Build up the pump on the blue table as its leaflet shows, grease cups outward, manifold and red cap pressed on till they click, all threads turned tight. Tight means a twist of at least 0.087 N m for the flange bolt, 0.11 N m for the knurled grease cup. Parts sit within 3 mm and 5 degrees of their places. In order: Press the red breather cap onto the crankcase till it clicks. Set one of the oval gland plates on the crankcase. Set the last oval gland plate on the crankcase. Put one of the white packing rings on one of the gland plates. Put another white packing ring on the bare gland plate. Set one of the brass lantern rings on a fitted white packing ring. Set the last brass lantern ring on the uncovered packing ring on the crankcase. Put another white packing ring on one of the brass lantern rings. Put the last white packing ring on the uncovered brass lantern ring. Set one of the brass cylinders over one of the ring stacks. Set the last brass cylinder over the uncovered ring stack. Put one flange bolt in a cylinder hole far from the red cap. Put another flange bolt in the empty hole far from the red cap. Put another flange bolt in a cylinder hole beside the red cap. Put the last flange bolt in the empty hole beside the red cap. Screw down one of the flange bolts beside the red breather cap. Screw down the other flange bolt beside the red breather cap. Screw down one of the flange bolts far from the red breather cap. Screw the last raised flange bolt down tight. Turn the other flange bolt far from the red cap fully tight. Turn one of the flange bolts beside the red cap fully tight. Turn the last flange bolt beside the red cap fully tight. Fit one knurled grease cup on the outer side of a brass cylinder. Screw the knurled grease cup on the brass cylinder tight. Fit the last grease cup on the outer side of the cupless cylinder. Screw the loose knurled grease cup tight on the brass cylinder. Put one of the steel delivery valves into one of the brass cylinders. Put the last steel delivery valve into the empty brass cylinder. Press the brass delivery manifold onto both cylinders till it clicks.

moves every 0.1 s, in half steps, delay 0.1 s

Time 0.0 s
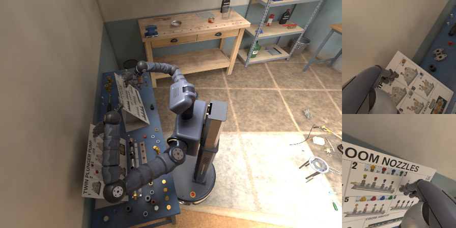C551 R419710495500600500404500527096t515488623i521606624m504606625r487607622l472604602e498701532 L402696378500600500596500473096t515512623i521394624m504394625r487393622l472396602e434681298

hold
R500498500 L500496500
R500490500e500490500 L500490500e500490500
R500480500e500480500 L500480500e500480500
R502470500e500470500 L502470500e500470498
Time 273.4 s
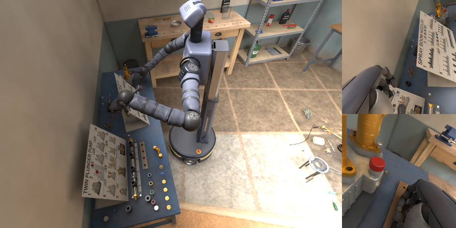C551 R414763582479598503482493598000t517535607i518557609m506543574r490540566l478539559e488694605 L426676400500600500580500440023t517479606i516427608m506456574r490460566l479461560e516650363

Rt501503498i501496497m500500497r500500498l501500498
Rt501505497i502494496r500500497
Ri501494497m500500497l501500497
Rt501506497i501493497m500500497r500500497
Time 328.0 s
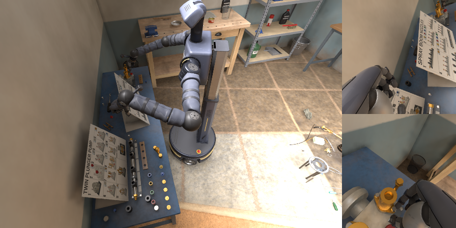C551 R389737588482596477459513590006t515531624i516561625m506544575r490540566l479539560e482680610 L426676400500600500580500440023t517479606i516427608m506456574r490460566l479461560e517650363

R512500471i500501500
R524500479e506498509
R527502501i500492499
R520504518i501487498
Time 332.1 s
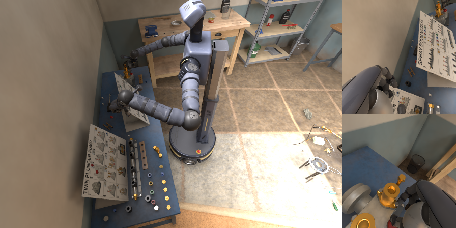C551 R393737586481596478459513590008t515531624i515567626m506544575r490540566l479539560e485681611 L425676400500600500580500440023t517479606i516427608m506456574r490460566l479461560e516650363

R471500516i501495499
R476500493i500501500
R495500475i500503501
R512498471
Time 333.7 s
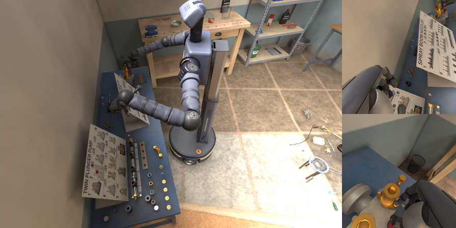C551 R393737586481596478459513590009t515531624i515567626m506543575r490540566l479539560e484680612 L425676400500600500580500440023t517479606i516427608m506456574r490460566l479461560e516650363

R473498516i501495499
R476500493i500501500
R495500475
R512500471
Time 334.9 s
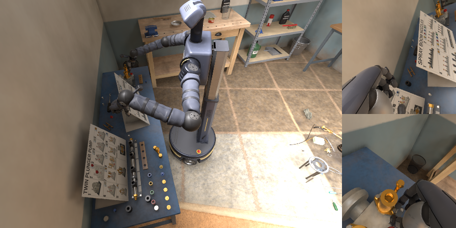C551 R389737589482596477458514590005t515531624i516560625m506544575r490540566l479539560e482680610 L425676400500600500580500440023t517479606i516427608m506456574r490460566l479461560e516650363

hold
hold
hold
R501502485e495494497
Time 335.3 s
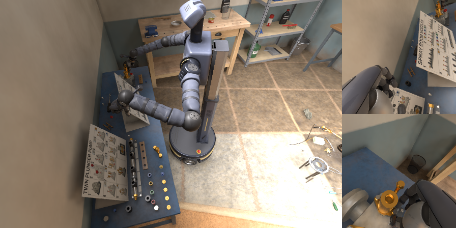C551 R389737589481596477458513590006t515532624i516561625m506544575r490540566l479539560e483680610 L426676400500600500580500440023t517479606i516427608m506456574r490460566l479461560e516650363

R504500471
R514498470
R522500477
R522504499i501492499
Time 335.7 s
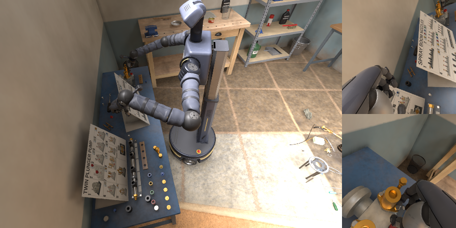C551 R390737586481596478459513590011t515532624i515571627m506544575r490540566l479539560e483680610 L425676401500600500580500440023t517479606i516427608m506456574r490460566l479461560e516650363

R518504517i501488498
R492500522i501489498
R471500516i500495499
R476500493i500501500
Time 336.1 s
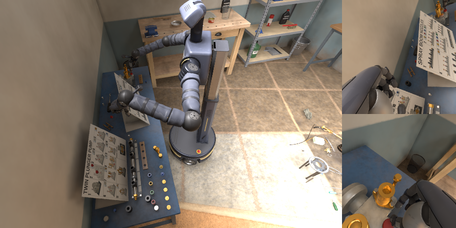C551 R391737588481596477458513590005t515531624i516559625m506544575r490540566l479539560e483680610 L426676400500600500580500440023t517479606i516427608m506456574r490460566l479461560e517650363

R495500475i500503501
R512500471
R522500477i500498500
R524504499i501493498
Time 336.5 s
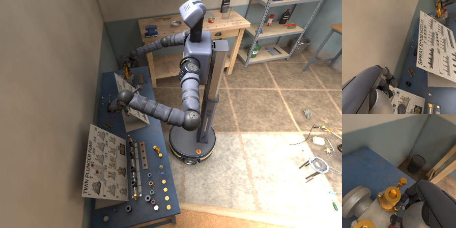C551 R390737586481596478459513590011t515532624i515571627m506544575r490540566l479539560e483680610 L426676401500600500580500440023t517479606i516427608m506456574r490460566l479461560e516650363

R518504517i501488498
R492500522i501489498
R471500516i500495499e483490489
R476500493i500501500
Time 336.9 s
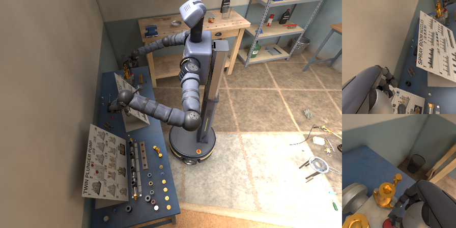C551 R391737588481596477458513590005t516531624i516560625m506544575r490540566l479539560e483680610 L426676400500600500580500440023t517479606i516427608m506456574r490460566l479461560e517650363

R495500475
R512500471i500502500
R522500477i500497499
R525504501i501492499
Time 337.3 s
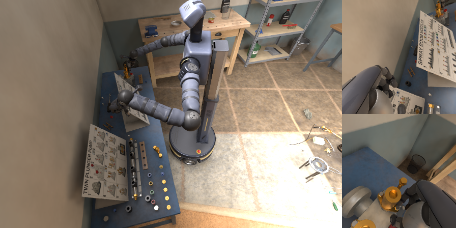C551 R390737585481596478459513590011t516531624i515571627m506544575r490540566l479539560e483680610 L426676401500600500580500440023t517479606i516427608m506456574r490460566l479461560e516650363

R518504519i501487498
R494500522i502488498
R473500516i500495499
R476500493i500501500
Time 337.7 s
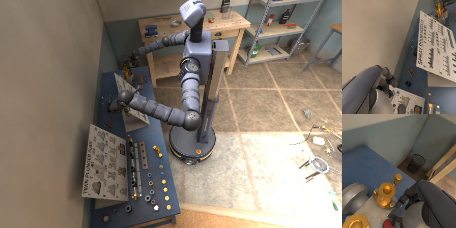C551 R391737588481596477458513590005t516531624i516559625m506543575r490540566l479539560e483680610 L426676400500600500580500440023t517479606i516427608m506456574r490460566l479461560e517650363

R493500475i499503501
R512500471
R522500477
R524504499i501492498e514496518
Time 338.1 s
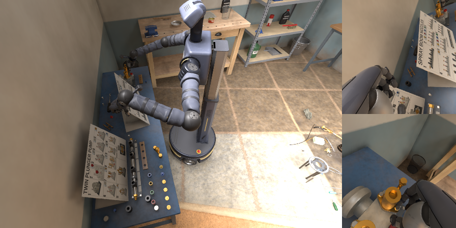C551 R390737585481596478459513590011t516531624i514571627m506544575r490540566l479539560e483680609 L426676400500600500580500440023t517479606i516427608m506456574r490460566l479461560e516650363

R518504519i502488497
R492500522i502489497
R473500516i501496499
R476500493i500501501
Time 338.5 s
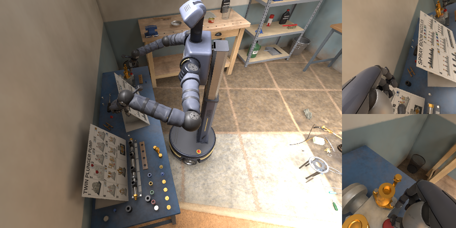C551 R391737588481596477458513590005t515531624i516560624m506544575r490540566l479539560e483679610 L426676400500600500580500440023t517479606i516427608m506456574r490460566l479461560e516650363

R495500475i499502501
R512500471i499501501
R522500477
R525504501i501492498
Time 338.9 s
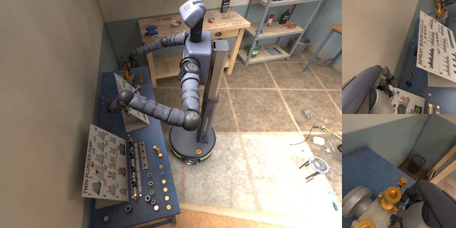C551 R390737585481596478459513590011t516531624i514571627m506544575r490540566l479539560e483680610 L426676400500600500580500440023t517479606i516427608m506456574r490460566l479461560e516650363

R518504519i502487497
R494502522i502488497
R473500516i501496499
R476500493i500502501
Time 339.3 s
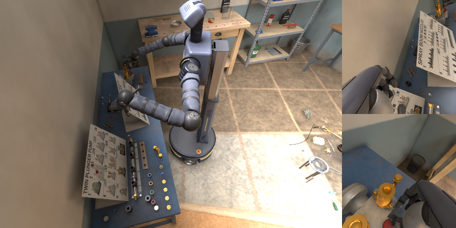C551 R391737588481596477458513590005t515531624i516559624m506544575r490540566l479539560e483680610 L426676400500600500580500440023t517479606i516427608m506456574r490460566l479461560e516650363

R493500475i499503501
R512500471i499502501e498498498
R522500477
R525504501i501492498
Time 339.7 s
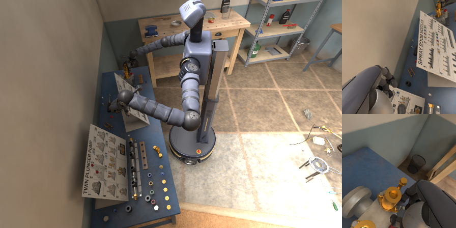C551 R390737585481596478459513590011t516531624i514571627m506544575r490540566l479539560e483680610 L425676400500600500580500440023t517479606i516427608m506456574r490460566l479461560e516650363

R518504519i501488498
R494500522i502488497
R473500518i501495499
R475502509i500501500
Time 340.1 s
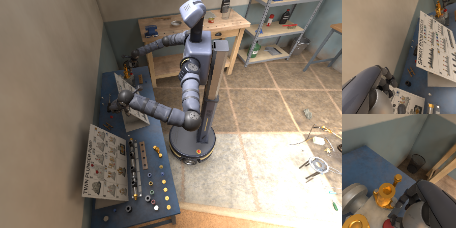C551 R391737588481596477458513590005t515531624i516560625m506544575r490540566l479539560e483680610 L426676400500600500580500440023t517479606i516427608m506456574r490460566l479461560e517650363

R489500504
Ri499503501
hold
R502500500
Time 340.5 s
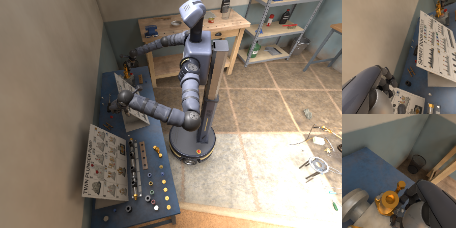C551 R389737589482596477458513590006t516531624i515562625m506544575r490540566l479539560e482679610 L426676400500600500580500440023t517479606i516427608m506456574r490460566l479461560e517650363

hold
R500502492
R503502477
R510500471
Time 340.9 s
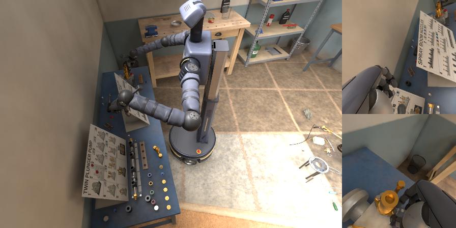C551 R389737588481596477458513590006t516532624i515562626m506544575r490540566l479539560e482680609 L426676400500600500580500440023t517479606i516427608m506456574r490460566l479461560e516650363

R519500474
R522504489i501494499
R523506512i501489498
R506502521i502487497
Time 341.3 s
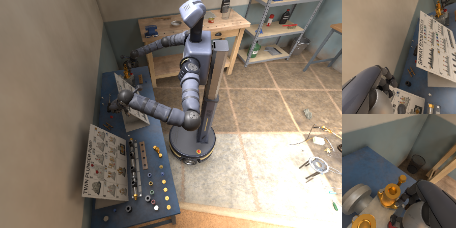C551 R392737586481596478459513590010t516531624i514569627m506544575r490540566l479539560e484680611 L425676401500600500580500440023t517479606i516427608m506456574r490460566l479461560e516650363

R480500521t499500500i502491497
R471500506t499500500i500499500
R484500483i499503501e483494487
R504500471i499503501
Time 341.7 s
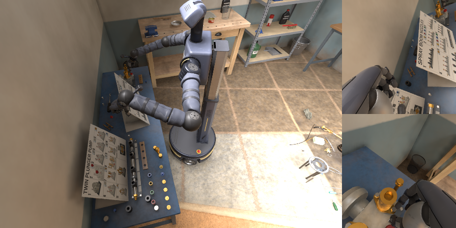C551 R389737588482596477459513590006t515531624i516560625m506544575r490540566l479539560e482680609 L426676400500600500580500440023t517479606i516427608m506456574r490460566l479461560e516650363

R519500472
R522502487
R522504510i501490499
R506504521i502488498
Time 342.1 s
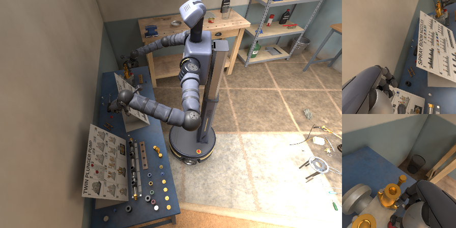C551 R392737586481596478459513590010t515531624i514570627m506544575r490540566l479539560e484680611 L426676400500600500580500440023t517479606i516427608m506456574r490460566l479461560e516650363

R480500522i501491498
R473500506i500499500
R484500483i500502500
R504500471i500502500
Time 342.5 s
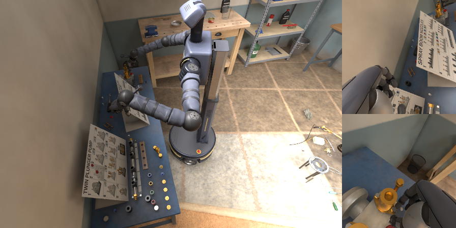C551 R389737588482596477459514590006t515531624i515561625m506544575r490540566l479539560e482680609 L426676400500600500580500440023t517479606i516427608m506456574r490460566l479461560e516650363

R519500472
R522502487
R523504512i501489498
R508504521i501487498
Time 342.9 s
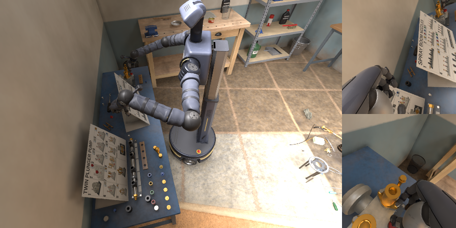C551 R392737586481596478459513590011t515531624i515570626m506544575r490540566l479539560e484680611 L425676400500600500580500440023t517479606i516427608m506456574r490460566l479461560e516650363

R482500520i501490498
R471500506i500499500
R484500483i500502501e481494486
R504500471i500503501
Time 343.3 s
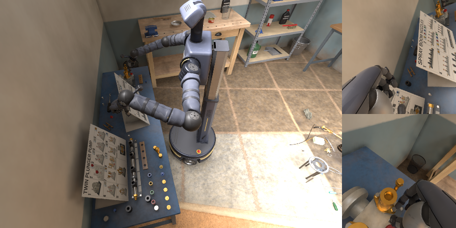C551 R389737588482596477459513590006t515531624i516561625m506544575r490540566l479539560e482680609 L426676400500600500580500440023t517479606i516427608m506456574r490460566l479461560e516650363

R519500472
R524504487
R523506512i500489498
R506504521i501486497
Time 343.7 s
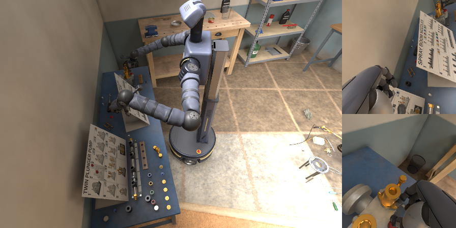C551 R392737586481596478459513590011t515531624i515570627m506544575r490540566l479539560e484680611 L425676400500600500580500440023t517479606i516427608m506456574r490460566l479461560e516650363

R480500522i501490498
R473500506i500499500
R484500483i500502501
R504500471i500503500
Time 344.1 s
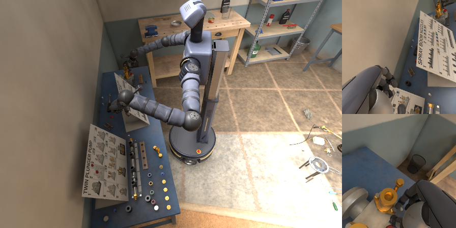C551 R389737588482596477459513590006t515531624i515561625m506544575r490540566l479539560e482680609 L426676400500600500580500440023t517479606i516427608m506456574r490460566l479461560e516650363

R519500472
R524502487i501495499
R523504512i501489498
R506504521i501487498
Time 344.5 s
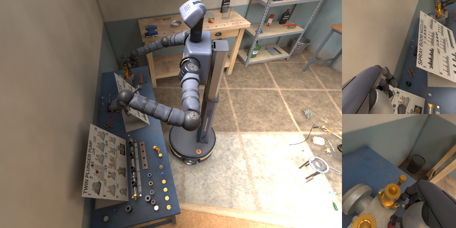C551 R392737586481596478459513590011t515531624i515570627m506544575r490540566l479539560e484680611 L425676400500600500580500440023t517479606i516427608m506456574r490460566l479461560e516650363

R480500521i501490498
R473500506i500499500
R484500483i500502501
R504500471i499503501e493498493
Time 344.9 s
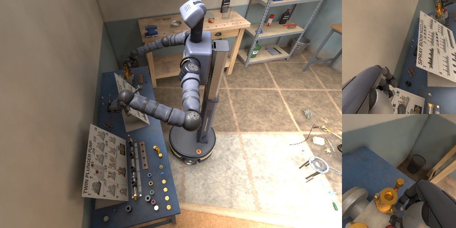C551 R389737588482596477459513590006t515531624i516561625m506544575r490540566l479539560e482680609 L426676400500600500580500440023t517479606i516427608m506456574r490460566l479461560e516650363

R519500472
R522504489i501495499
R523506512i501489498
R508504521i502487497
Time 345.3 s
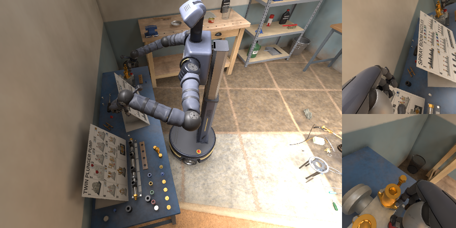C551 R392737586481596478459513590010t515531624i514570627m506544575r490540566l479539560e484680611 L425676400500600500580500440023t517479606i516427608m506456574r490460566l479461560e516650363

R482500520i501490497
R470500514i500499500
R481500506i500502501
Ri500503501
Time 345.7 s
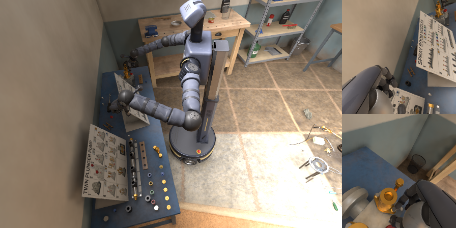C551 R389737589482596477458514590006t515531624i516560625m506544575r490540566l479539560e482680610 L426676400500600500580500440023t517479606i516427608m506456574r490460566l479461560e517650363

Ri500502500
hold
hold
R501502485
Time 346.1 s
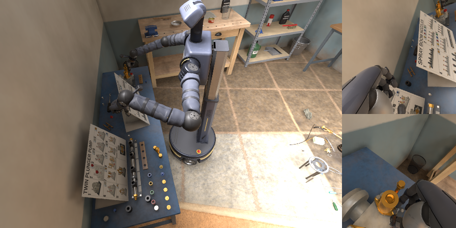C551 R389737589481596477458513590007t515531624i516562625m506544575r490540566l479539560e482680610 L426676400500600500580500440023t517479606i516427608m506456574r490460566l479461560e516650363

R504502471
R514500470
R522502477
R522504499i501491499
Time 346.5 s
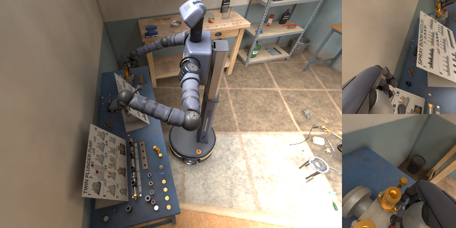C551 R390737586481596478459513590011t515531624i515571627m506544575r490540566l479539560e483680610 L425676400500600500580500440023t517479606i516427608m506456574r490460566l479461560e516650363

R518504519i501487498
R494500522i501488498e499490506
R471500516i500495499
R474500493i500502500
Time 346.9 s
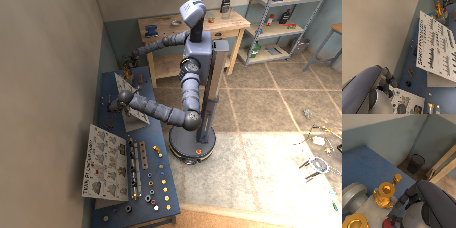C551 R391737588481596477459513590005t515531624i516559625m506544575r490540566l479539560e483679610 L426676400500600500580500440023t517479606i516427608m506456574r490460566l479461560e517650363

R493502475
R512498471i500502500
R521500475
R522504499i501493499
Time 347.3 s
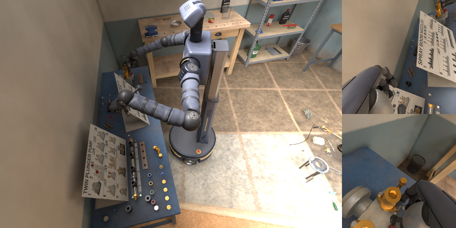C551 R390737586481596478459513590011t515531624i515571627m506544575r490540566l479539560e483680610 L426676401500600500580500440023t517479606i516427608m506456574r490460566l479461560e516650363

R516504517i501488498
R494502522i501489498
R475500515
R476500495i500501500
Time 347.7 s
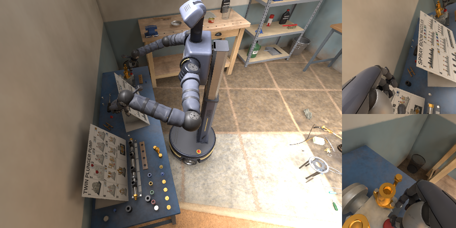C551 R391738588482596477458513590006t515531624i516560625m506544575r490540566l479539560e483680610 L426676400500600500580500440023t517479606i516427608m506456574r490460566l479461560e517650363

R493500475
R512500471i500502501
R522500477i500498500
R522504499i501492499e513498516
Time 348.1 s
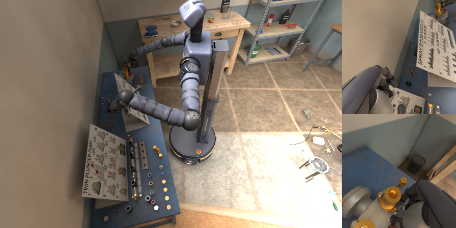C551 R390737586481596478459513590011t515531624i515571627m506544575r490540566l479539560e483680610 L426676401500600500580500440023t517479606i516427608m506456574r490460566l479461560e516650363

R518504517i501488498e514492520
R492500522i501489498
R473500516
R476500493i500501500
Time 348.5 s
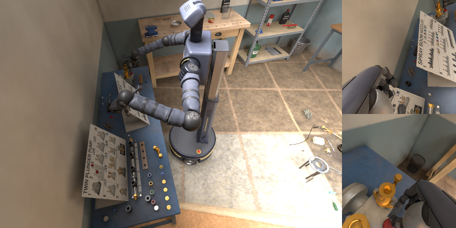C551 R391737588481596477458513590006t515531624i516560625m506544575r490540566l479539560e483679610 L426676400500600500580500440023t517479606i516427608m506456574r490460566l479461560e517650363

R495500475
R512500471i500502500
R522502477
R522504499i501492499
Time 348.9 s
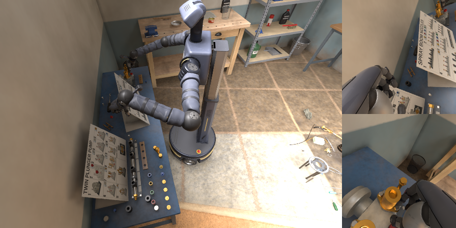C551 R390737586481596478459513590011t515531624i515571627m506544575r490540566l479539560e483680610 L426676400500600500580500440023t517479606i516427608m506456574r490460566l479461560e516650363

R518504517i501488498
R494502522i501489498
R473500516
R476500493i500501500
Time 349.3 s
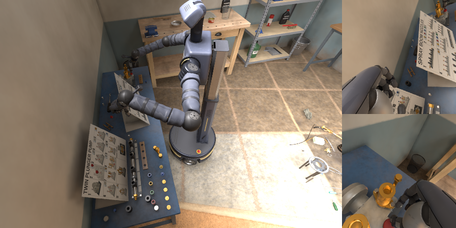C551 R391737588481596477458513590006t515531624i516560625m506544575r490540566l479539560e483680610 L426676400500600500580500440023t517479606i516427608m506456574r490460566l479461560e517650363

R495500475
R512500471i500502500
R522502477e506500507
R524504499i501492499
